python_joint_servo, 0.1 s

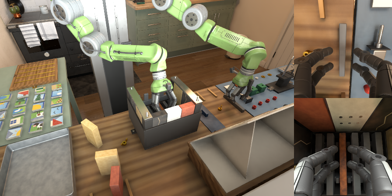R joints -46 3 20 72 132 91 -69, 489 103 86, 47 -1 -88, -1 -100 0, 19, tips 19 -17 146, 18 17 147, -18 16 146, -18 -16 146. L joints 36 32 22 22 153 91 25, 517 508 48, 0 -1 -100, 3 100 -1, 41, tips 18 28 146, 18 -28 146, -18 -28 146, -18 28 147. Torso joints 835. Base. Camera 979 -189 631, -71 29 -64, 39 92 -1
right.servo_j([-0.805, 0.055, 0.356, 1.261, 2.309, 1.593, -1.207])
right.gripper.move(0.019)
right.move_thumb(0.019, -0.017, 0.146)
right.move_index(0.018, 0.017, 0.147)
right.move_middle(-0.018, 0.016, 0.146)
right.move_ring(-0.018, -0.016, 0.146)
left.servo_j([0.622, 0.560, 0.387, 0.382, 2.679, 1.588, 0.445])
left.gripper.move(0.041)
left.move_thumb(0.018, 0.028, 0.146)
left.move_index(0.018, -0.028, 0.146)
left.move_middle(-0.018, -0.028, 0.146)
left.move_ring(-0.018, 0.028, 0.147)
torso.move(0.835)
base.move(0.000, 0.000, 0.000)

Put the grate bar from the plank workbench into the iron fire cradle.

right.move_index(0.018, 0.017, 0.146)
right.move_middle(-0.018, 0.019, 0.147)
right.move_ring(-0.018, -0.019, 0.147)
left.servo_j([0.623, 0.569, 0.375, 0.379, 2.683, 1.579, 0.447])
left.gripper.move(0.039)
left.move_thumb(0.018, 0.026, 0.146)
left.move_index(0.018, -0.026, 0.146)
left.move_middle(-0.018, -0.026, 0.146)
left.move_ring(-0.018, 0.026, 0.146)
